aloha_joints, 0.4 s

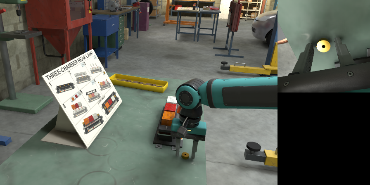R joints 50 -21 128 0 73 63, 301 -282 21, 0 0 -100, 92 -39 0, 42. Camera 604 386 546, -18 -90 -39, -98 18 3
[0.868, -0.361, 2.230, 0.003, 1.274, 1.102, 0.38]

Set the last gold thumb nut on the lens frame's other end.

[0.868, -0.359, 2.239, 0.003, 1.261, 1.103, 0.38]
